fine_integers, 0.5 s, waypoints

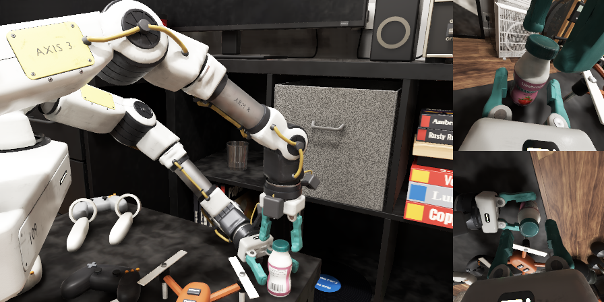R 538 47 117, 0 0 -100, 64 -77 0, 53. L 537 50 44, 28 -94 -21, -96 -29 0, 65. Camera 282 -530 462, 24 93 -27, 97 -25 1
53776,4652,11697,29508,10747,39,5277,53665,5039,4353,15959,-11804,12914,6500

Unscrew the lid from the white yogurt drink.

53832,4563,11017,29512,10749,52,5277,53776,4702,4135,15896,-11815,12991,0
